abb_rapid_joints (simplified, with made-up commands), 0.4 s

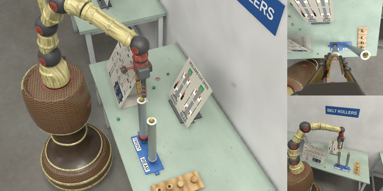R joints 22 13 17 79 0 71 -51, 595 -228 420, 1 0 -100, 48 -88 1, 26. Torso joints 167. Base. Camera 805 -1279 1539, -13 67 -73, 99 16 -3
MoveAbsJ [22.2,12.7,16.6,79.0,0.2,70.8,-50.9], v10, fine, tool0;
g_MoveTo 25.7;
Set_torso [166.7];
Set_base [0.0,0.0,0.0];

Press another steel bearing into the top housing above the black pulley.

MoveAbsJ [22.9,12.1,18.0,81.0,0.2,68.0,-51.5], v60, fine, tool0;
g_MoveTo 14.7;
